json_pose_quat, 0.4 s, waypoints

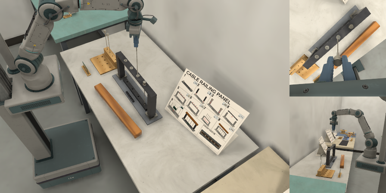R 609 -136 456, 0 0 -100, -41 -91 0, 16. Base. Camera 350 -1079 1220, 19 60 -77, 95 -31 0
{"arm": {"position": [0.609, -0.136, 0.456], "rotation": [0.001, -0.978, 0.207, 0.000], "gripper": 0.016}, "base": [0.000, 0.000, 0.000]}

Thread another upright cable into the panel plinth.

{"arm": {"position": [0.610, -0.139, 0.450], "rotation": [0.000, -0.978, 0.208, -0.001], "gripper": 0.007}}
